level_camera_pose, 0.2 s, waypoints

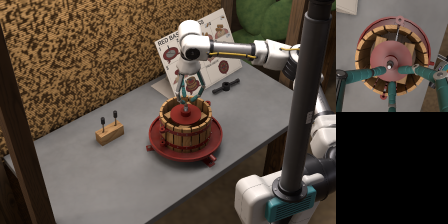R 53 1173 1399, -3 100 6, 37 7 -93, 26, tips 0 -20 199, 17 10 200, -17 10 199. Base. Camera 1422, -1 66 75, 100 1 0
R513793600497600506537507407026t500500500i500500500m500500500 B500500500

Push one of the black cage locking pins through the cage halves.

R504794610500600501524501403026t500499500i499500499m500501500
